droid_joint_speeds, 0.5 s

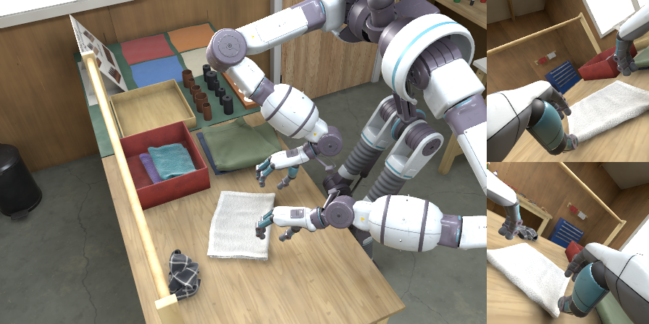R joints 109 -3 -135 126 36 -113 160, 463 65 94, 38 -9 -92, 88 -27 39, 46, tips 21 25 153, 30 91 154, 5 91 155. L joints 9 65 -21 127 16 -26 41, 542 262 91, 34 -19 -92, -83 39 -39, 46, tips 21 -25 154, 30 -91 155, 6 -91 154. Torso joints 496. Base. Camera 868 1005 1221, -22 -67 -71, -94 35 -4

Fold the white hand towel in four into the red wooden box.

[0.20, 0.73, 0.14, 0.20, -0.56, 0.74, -0.92, 0.61, 0.000, 0.000, 0.000, 0.000, 0.000, 0.000, 0.000, 0.000, 0.000, 0.21, -0.34, 0.03, 0.30, -0.12, -1.00, 0.27, 0.61, 0.000, 0.000, 0.000, 0.000, 0.000, 0.000, 0.000, 0.000, 0.000, -0.002, 0.000, 0.000, 0.000]
